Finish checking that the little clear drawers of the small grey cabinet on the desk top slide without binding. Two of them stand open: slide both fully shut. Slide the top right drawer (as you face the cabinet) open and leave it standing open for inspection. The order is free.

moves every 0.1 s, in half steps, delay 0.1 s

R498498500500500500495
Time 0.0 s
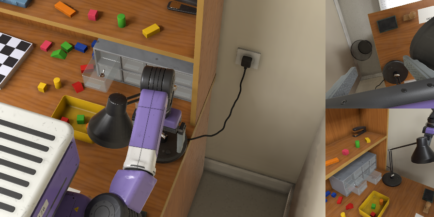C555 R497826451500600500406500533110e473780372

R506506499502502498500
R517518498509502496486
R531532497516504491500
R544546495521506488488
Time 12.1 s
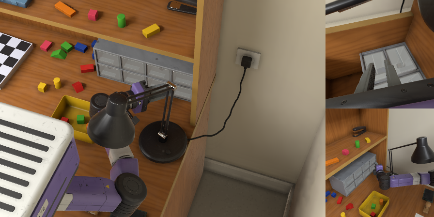C555 R509876540590515541486599493024e471861432

R518494529e497488532
R513496523500502500500e501486525
R509496514
R505498507
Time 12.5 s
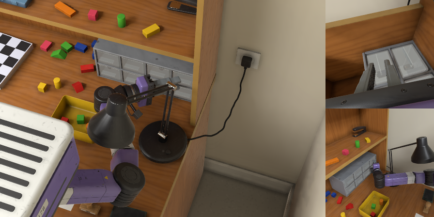C555 R513875545592513538489599495024e470859437

hold
hold
R498496500500498500476
hold
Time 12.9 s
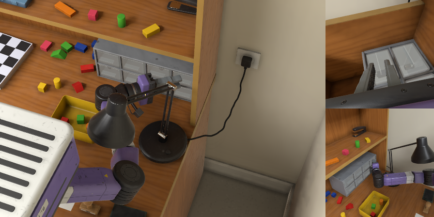C555 R513875546592513538488599495021e470858437

hold
hold
hold
hold
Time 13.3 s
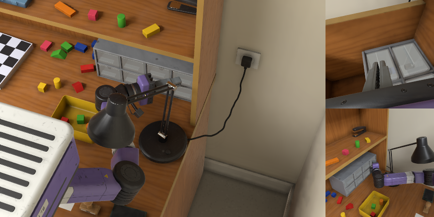C555 R513875546592512539489599495004e470858437

hold
hold
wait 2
R496496491
R492496480
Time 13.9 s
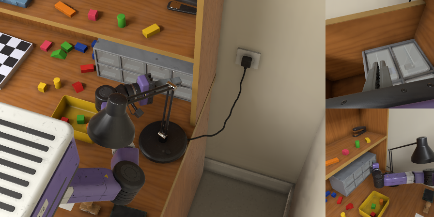C555 R513875546592512539490599495004e470859437

R487496466
R483496455
R480496442
R477496436e506508446
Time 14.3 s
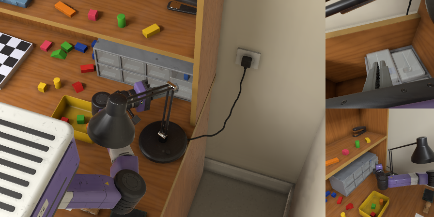C555 R509875536592512539490599495004e471861428

R478496434e506506446
R479496438e503506449
R482496449e501506457
R486496460e499504465
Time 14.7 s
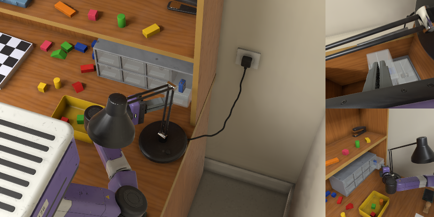C555 R505875523592512539490599495004e472863417

R490496469e499502475
R493496478e499500484
R496496489
R499496496
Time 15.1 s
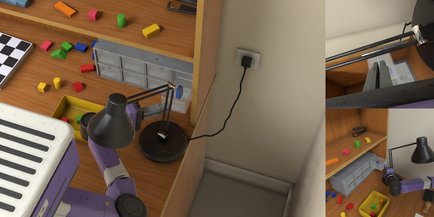C555 R503875518592512539489599495004e472863412

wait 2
R500496498502502502520
hold
R500496498500500502500
hold
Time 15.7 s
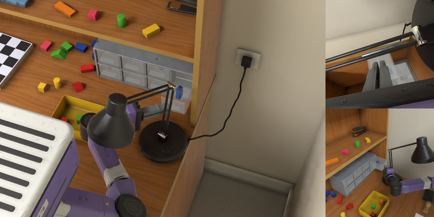C555 R503875518592511538490599495018e472863412

hold
hold
R490498498
R479494495
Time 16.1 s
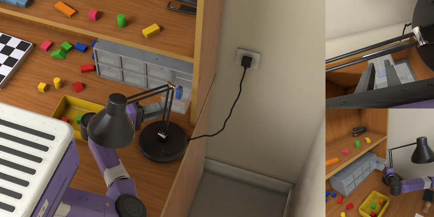C555 R503875518592512538489599495024e472863412

R463490490500498500510
R448484487500494500500
R434476484500488500523
R420468483500480500500e507490479
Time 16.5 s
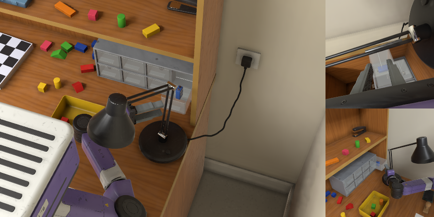C555 R494873516590513542489599494044e471864410

R426466484500478500510e509484477
R443470490500482500500e509486479
R466478495500488498500e507488485
R486490499500494498500
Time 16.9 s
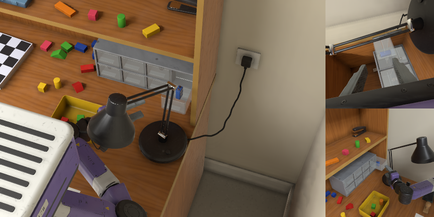C555 R480866513583513554489599493060e473861406

R496496499
hold
hold
hold
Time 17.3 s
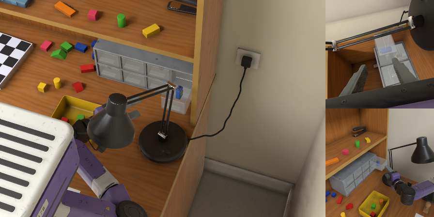C555 R479866512582512555490599493060e473861406

hold
hold
hold
hold
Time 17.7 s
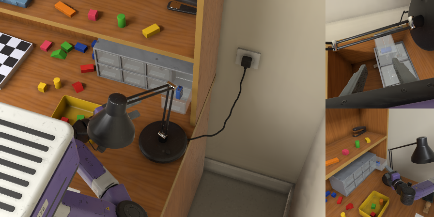C555 R479866512582512555490599493060e473861406

hold
hold
hold
hold
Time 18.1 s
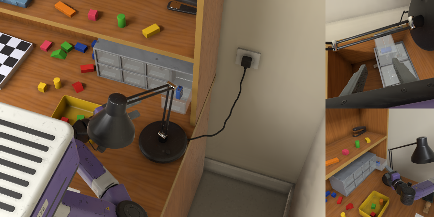C555 R479866512582512555490599493060e473861406

done
